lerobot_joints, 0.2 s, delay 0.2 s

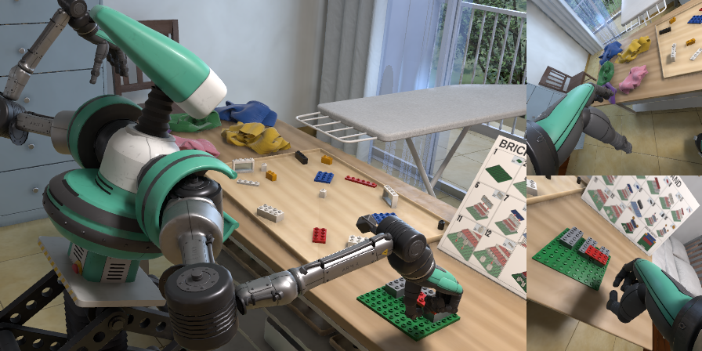R joints 112 122 -85 117 94 -61 -3, 396 -524 65, 1 1 -100, 100 -2 1, 0, tips 18 36 106, 19 59 108, 7 43 74, -10 41 66, -21 39 59. L joints 115 133 -33 124 111 -109 21, 196 471 289, -2 0 -100, -90 -43 2, 96, tips 15 12 123, 21 -106 124, 4 -106 125, -13 -107 122, -28 -104 102. Torso joints 117. Base. Camera -384 -1132 719, 52 76 -39, 84 -55 5
{"right_j1.pos": 112.3, "right_j2.pos": 121.5, "right_j3.pos": -85.5, "right_j4.pos": 117.4, "right_j5.pos": 94.2, "right_j6.pos": -61.3, "right_j7.pos": -3.3, "right_grip.pos": 0, "right_thumb_x.pos": 17.7, "right_thumb_y.pos": 35.7, "right_thumb_z.pos": 106.3, "right_index_x.pos": 18.5, "right_index_y.pos": 58.5, "right_index_z.pos": 108.0, "right_middle_x.pos": 6.6, "right_middle_y.pos": 43.4, "right_middle_z.pos": 73.8, "right_ring_x.pos": -9.8, "right_ring_y.pos": 40.5, "right_ring_z.pos": 65.9, "right_little_x.pos": -21.2, "right_little_y.pos": 38.9, "right_little_z.pos": 59.4, "left_j1.pos": 115.0, "left_j2.pos": 132.7, "left_j3.pos": -33.3, "left_j4.pos": 123.7, "left_j5.pos": 110.6, "left_j6.pos": -109.3, "left_j7.pos": 21.2, "left_grip.pos": 100, "left_thumb_x.pos": 15.1, "left_thumb_y.pos": 12.0, "left_thumb_z.pos": 123.1, "left_index_x.pos": 21.1, "left_index_y.pos": -105.7, "left_index_z.pos": 124.2, "left_middle_x.pos": 4.0, "left_middle_y.pos": -106.2, "left_middle_z.pos": 125.3, "left_ring_x.pos": -12.5, "left_ring_y.pos": -106.9, "left_ring_z.pos": 121.6, "left_little_x.pos": -28.1, "left_little_y.pos": -104.4, "left_little_z.pos": 102.2, "t1.pos": 117.4, "forward.pos": 0.0, "left.pos": 0.0, "turn_left.pos": 0.0}

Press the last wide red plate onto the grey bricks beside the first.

{"right_j1.pos": 112.0, "right_j2.pos": 121.1, "right_j3.pos": -84.3, "right_j4.pos": 118.4, "right_j5.pos": 93.5, "right_j6.pos": -62.1, "right_j7.pos": -1.0, "right_grip.pos": 4, "right_thumb_x.pos": 17.7, "right_thumb_y.pos": 31.7, "right_thumb_z.pos": 106.3, "right_index_x.pos": 17.5, "right_index_y.pos": 62.5, "right_index_z.pos": 108.0, "right_middle_x.pos": 6.6, "right_middle_y.pos": 43.5, "right_middle_z.pos": 73.9, "right_ring_x.pos": -9.9, "right_ring_y.pos": 40.6, "right_ring_z.pos": 65.6, "right_little_x.pos": -21.0, "right_little_y.pos": 38.9, "right_little_z.pos": 59.4, "left_j1.pos": 115.0, "left_j2.pos": 132.7, "left_j3.pos": -33.5, "left_j4.pos": 123.6, "left_j5.pos": 110.6, "left_j6.pos": -109.2, "left_j7.pos": 21.2, "left_grip.pos": 100, "left_thumb_x.pos": 15.1, "left_thumb_y.pos": 12.0, "left_thumb_z.pos": 123.1, "left_index_x.pos": 21.1, "left_index_y.pos": -105.7, "left_index_z.pos": 124.2, "left_middle_x.pos": 4.0, "left_middle_y.pos": -106.2, "left_middle_z.pos": 125.3, "left_ring_x.pos": -12.5, "left_ring_y.pos": -106.9, "left_ring_z.pos": 121.6, "left_little_x.pos": -28.1, "left_little_y.pos": -104.4, "left_little_z.pos": 102.2, "t1.pos": 117.4, "forward.pos": 0.4, "left.pos": 0.2, "turn_left.pos": 0.0}
